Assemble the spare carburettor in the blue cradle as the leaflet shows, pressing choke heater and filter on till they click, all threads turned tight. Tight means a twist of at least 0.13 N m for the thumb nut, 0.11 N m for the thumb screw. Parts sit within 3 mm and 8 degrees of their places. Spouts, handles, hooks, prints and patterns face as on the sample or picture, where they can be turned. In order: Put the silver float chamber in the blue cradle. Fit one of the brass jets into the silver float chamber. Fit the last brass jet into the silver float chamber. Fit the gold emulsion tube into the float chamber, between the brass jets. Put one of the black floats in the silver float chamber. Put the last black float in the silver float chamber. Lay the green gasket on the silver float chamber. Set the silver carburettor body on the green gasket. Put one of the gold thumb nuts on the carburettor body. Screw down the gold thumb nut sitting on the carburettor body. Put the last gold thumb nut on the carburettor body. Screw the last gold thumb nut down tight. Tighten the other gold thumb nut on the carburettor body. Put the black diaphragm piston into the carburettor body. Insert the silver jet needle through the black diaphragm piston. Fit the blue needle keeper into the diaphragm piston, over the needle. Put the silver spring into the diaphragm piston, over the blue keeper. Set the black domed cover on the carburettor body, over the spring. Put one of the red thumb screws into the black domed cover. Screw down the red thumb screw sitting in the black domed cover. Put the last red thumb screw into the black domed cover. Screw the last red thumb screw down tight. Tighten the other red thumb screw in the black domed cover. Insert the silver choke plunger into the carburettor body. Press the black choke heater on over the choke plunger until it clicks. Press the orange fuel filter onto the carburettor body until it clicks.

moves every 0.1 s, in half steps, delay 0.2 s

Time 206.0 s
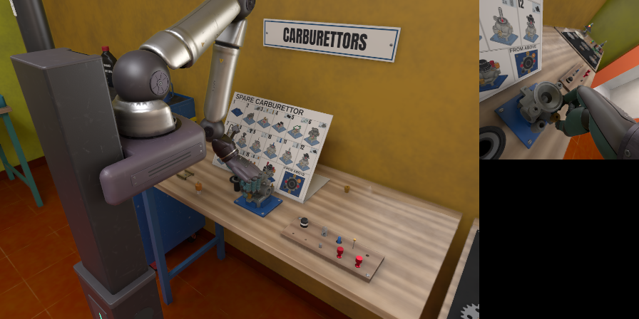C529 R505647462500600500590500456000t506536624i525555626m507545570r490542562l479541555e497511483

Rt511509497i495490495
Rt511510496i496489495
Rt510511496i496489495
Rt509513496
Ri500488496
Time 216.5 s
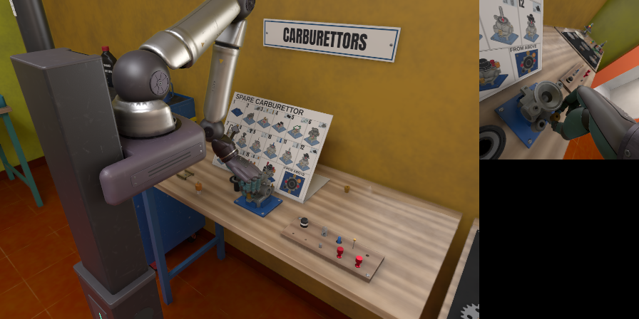C529 R504647462500600500590500456005t514532624i516558626m507545570r490542562l479541555e497511483

Rt495498500i505502500
Rt489502500i510499500
Rt487505500i512495500
Rt492507500i508494500
Rt500509500i502492499
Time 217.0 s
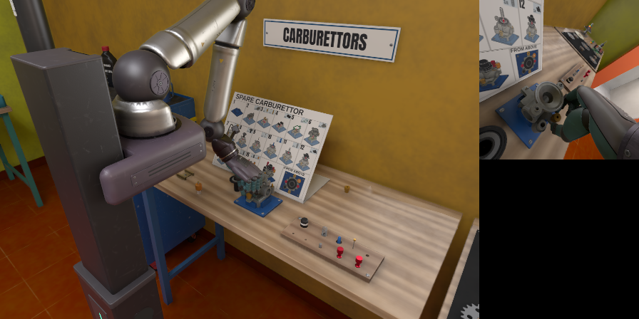C529 R504647462500600500590500456010t508528625i523561626m507545570r490542562l479541555e497511483

Rt507511499i495488497
Rt510512498i493486496
Rt511507499i495491497
hold
Rt511507498i496491496
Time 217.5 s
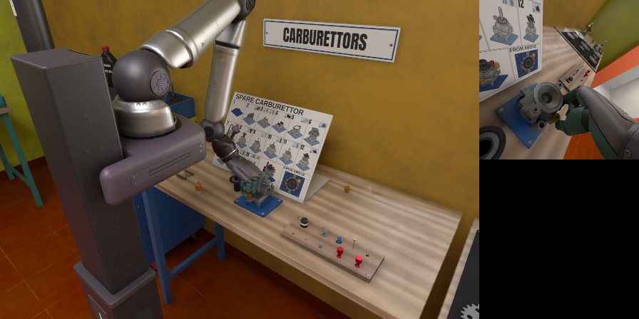C529 R505647462500600500590500456000t505537625i526554626m507545570r490542562l479541555e497511483

Ri495491495
Rt512508497i495491495
Rt512509497i495490496
Rt513510497i496490496
Rt512511497i497489496
